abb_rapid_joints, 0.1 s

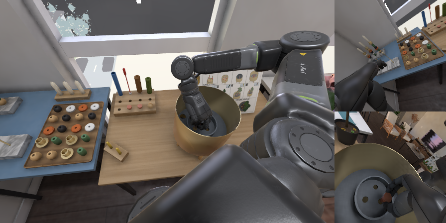R joints 95 72 -106 124 113 -102 -128, 230 -320 217, 0 0 -100, -100 0 0, 20, tips 15 29 124, 24 65 126, 7 63 125, -10 43 56, -22 41 51. L joints 98 97 -83 121 90 -65 11, 371 403 339, 0 0 -100, -97 26 0, 96, tips 14 31 112, 21 -124 112, 4 -125 113, -13 -125 110, -29 -121 89. Torso joints 312. Base. Head -36 52. Camera 64 -44 675, 48 -36 -80, -59 -81 2
T_ROB_R: MoveAbsJ [95.1,71.6,-106.4,123.7,112.7,-101.7,-127.5], vmax, fine, tool0;
T_ROB_R: g_MoveTo 19.9;
T_ROB_R: Set_thumb [14.7,28.9,124.3];
T_ROB_R: Set_index [24.0,64.7,125.8];
T_ROB_R: Set_middle [6.5,62.8,125.2];
T_ROB_R: Set_ring [-9.8,43.1,55.9];
T_ROB_R: Set_little [-22.2,41.5,51.3];
T_ROB_L: MoveAbsJ [98.0,96.8,-83.4,121.1,89.7,-65.2,11.0], vmax, fine, tool0;
T_ROB_L: g_MoveTo 96.0;
T_ROB_L: Set_thumb [14.5,30.8,112.4];
T_ROB_L: Set_index [21.3,-124.0,112.0];
T_ROB_L: Set_middle [4.4,-124.6,113.3];
T_ROB_L: Set_ring [-12.7,-125.1,109.9];
T_ROB_L: Set_little [-29.3,-120.6,88.7];
Set_torso [312.0];
Set_base [0.0,0.0,0.0];
Set_head [-36.0,51.8];

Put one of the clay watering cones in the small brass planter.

T_ROB_R: MoveAbsJ [95.0,71.2,-106.4,123.4,112.8,-101.6,-127.4], vmax, fine, tool0;
T_ROB_R: g_MoveTo 4.6;
T_ROB_R: Set_thumb [16.7,43.8,120.3];
T_ROB_R: Set_index [22.2,54.0,122.8];
T_ROB_R: Set_middle [6.5,59.1,124.0];
T_ROB_R: Set_ring [-9.8,43.3,55.7];
T_ROB_R: Set_little [-21.6,41.6,51.9];
T_ROB_L: Set_thumb [14.5,30.9,112.4];
T_ROB_L: Set_index [21.2,-124.3,111.2];
T_ROB_L: Set_little [-29.2,-121.0,88.4];
Set_head [-35.9,51.8];
